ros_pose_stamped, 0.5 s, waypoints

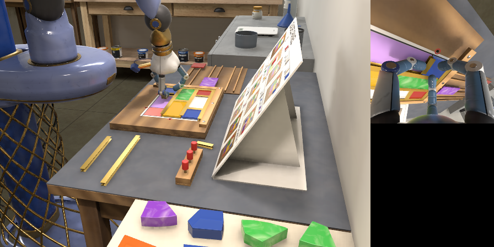R 407 72 24, 0 28 -96, -1 96 28, 27, tips 0 -22 133, 18 10 133, -19 11 133. Base. Camera 739 -929 435, -24 86 -45, 97 26 -2
pose: {position: {x: 0.4067, y: 0.0716, z: 0.0245}, orientation: {x: 0.005, y: -0.990, z: -0.139, w: 0.002}}
gripper: {position: 0.0270}
thumb: {thumb_x: 0.0000, thumb_y: -0.0219, thumb_z: 0.1333}
index: {index_x: 0.0179, index_y: 0.0104, index_z: 0.1328}
middle: {middle_x: -0.0190, middle_y: 0.0110, middle_z: 0.1330}
base: {forward: 0.0000, left: 0.0000, turn_left: 0.000}

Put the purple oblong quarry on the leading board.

pose: {position: {x: 0.4066, y: 0.0660, z: 0.0242}, orientation: {x: 0.005, y: -0.990, z: -0.139, w: 0.002}}
gripper: {position: 0.0265}
thumb: {thumb_x: 0.0000, thumb_y: -0.0213, thumb_z: 0.1331}
index: {index_x: 0.0175, index_y: 0.0105, index_z: 0.1322}
middle: {middle_x: -0.0191, middle_y: 0.0109, middle_z: 0.1332}
